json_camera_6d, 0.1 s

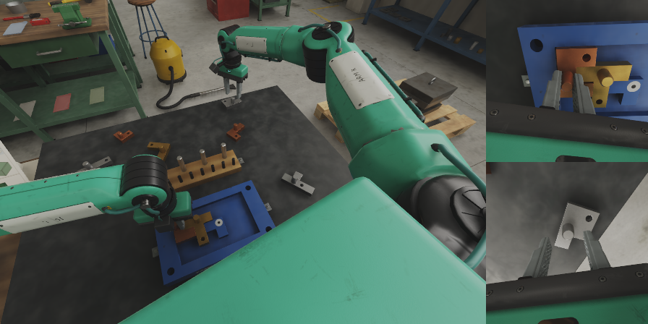R -41 -288 858, -1 60 80, -86 -41 30, 45. L -169 160 522, 0 61 79, 98 -14 11, 16. Base. Camera 572, 0 -61 -79
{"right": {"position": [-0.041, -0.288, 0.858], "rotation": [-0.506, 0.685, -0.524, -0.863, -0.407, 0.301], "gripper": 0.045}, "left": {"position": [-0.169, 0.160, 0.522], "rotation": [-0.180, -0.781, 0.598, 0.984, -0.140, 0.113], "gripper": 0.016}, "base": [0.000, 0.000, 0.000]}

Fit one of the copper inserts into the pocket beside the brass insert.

{"right": {"position": [-0.041, -0.288, 0.858], "rotation": [-0.506, 0.686, -0.524, -0.863, -0.407, 0.301], "gripper": 0.045}, "left": {"position": [-0.170, 0.161, 0.524], "rotation": [-0.181, -0.782, 0.597, 0.984, -0.141, 0.113], "gripper": 0.000}, "base": [0.000, 0.000, 0.000]}
